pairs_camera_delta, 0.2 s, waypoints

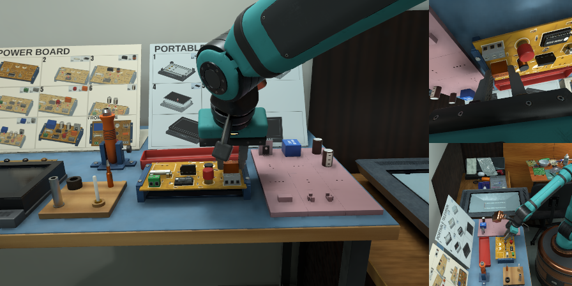R 31 36 610, 2 65 76, -100 2 0, 29. Camera 283, -2 -94 -33

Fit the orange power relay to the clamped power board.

position x=+0 y=+1 z=+1 rotation rx=-0.1 ry=+0.0 rz=+0.0 grip=+14
